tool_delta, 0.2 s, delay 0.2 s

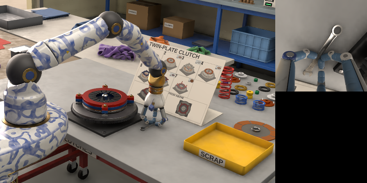R 112 822 1677, -1 100 0, -75 -1 66, 8, tips 0 -20 132, 7 5 132, -7 5 132. Base. Camera 822, 2 37 93, 100 -6 0

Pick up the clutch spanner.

R500500486500500500492t500504498i496497497m504497497 B500500500
